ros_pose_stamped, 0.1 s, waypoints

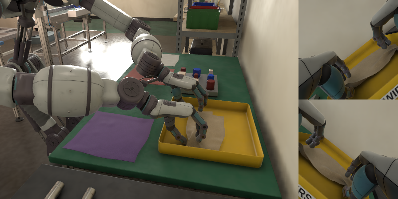R 827 -397 833, 42 1 -91, 90 14 41, 28, tips 21 35 152, 30 84 155, 6 83 154. L 827 -202 834, 43 0 -90, -90 14 -42, 29, tips 21 -34 153, 29 -84 154, 6 -84 154. Base. Camera 840 -1034 1303, -20 86 -47, 97 23 0
right_pose: {position: {x: 0.8272, y: -0.3967, z: 0.8335}, orientation: {x: 0.641, y: 0.737, z: 0.142, w: 0.158}}
right_gripper: {position: 0.0285}
right_thumb: {thumb_x: 0.0212, thumb_y: 0.0345, thumb_z: 0.1523}
right_index: {index_x: 0.0300, index_y: 0.0835, index_z: 0.1550}
right_middle: {middle_x: 0.0060, middle_y: 0.0833, middle_z: 0.1544}
left_pose: {position: {x: 0.8272, y: -0.2022, z: 0.8344}, orientation: {x: -0.641, y: 0.736, z: -0.144, w: 0.164}}
left_gripper: {position: 0.0288}
left_thumb: {thumb_x: 0.0214, thumb_y: -0.0344, thumb_z: 0.1529}
left_index: {index_x: 0.0294, index_y: -0.0837, index_z: 0.1542}
left_middle: {middle_x: 0.0059, middle_y: -0.0835, middle_z: 0.1543}
base: {forward: 0.0000, left: 0.0000, turn_left: 0.000}

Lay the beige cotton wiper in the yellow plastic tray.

right_pose: {position: {x: 0.8270, y: -0.3974, z: 0.8288}, orientation: {x: 0.640, y: 0.737, z: 0.141, w: 0.163}}
right_gripper: {position: 0.0394}
right_thumb: {thumb_x: 0.0212, thumb_y: 0.0233, thumb_z: 0.1544}
right_index: {index_x: 0.0299, index_y: 0.0839, index_z: 0.1545}
right_middle: {middle_x: 0.0060, middle_y: 0.0842, middle_z: 0.1543}
left_pose: {position: {x: 0.8278, y: -0.2022, z: 0.8312}, orientation: {x: -0.641, y: 0.736, z: -0.143, w: 0.164}}
left_gripper: {position: 0.0363}
left_thumb: {thumb_x: 0.0214, thumb_y: -0.0264, thumb_z: 0.1540}
left_index: {index_x: 0.0300, index_y: -0.0840, index_z: 0.1541}
left_middle: {middle_x: 0.0059, middle_y: -0.0834, middle_z: 0.1544}
base: {forward: 0.0005, left: 0.0004, turn_left: -0.001}
